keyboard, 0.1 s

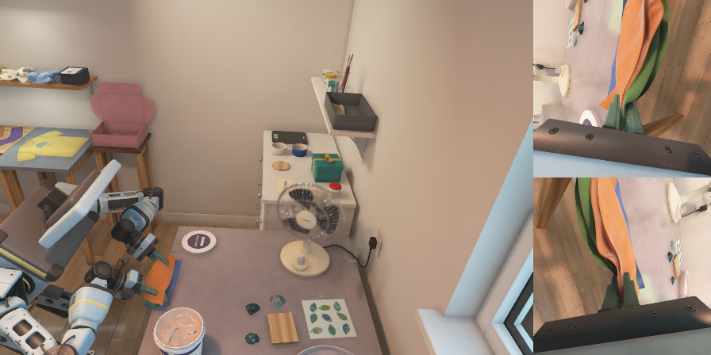R -351 1108 969, 77 61 18, 62 -79 0, 7. L -347 1110 1132, 77 60 -20, -61 79 0, 9. Base. Camera 1129, 3 52 86, 100 -6 0

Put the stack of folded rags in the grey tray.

R> r2 x1 L> r2 x2
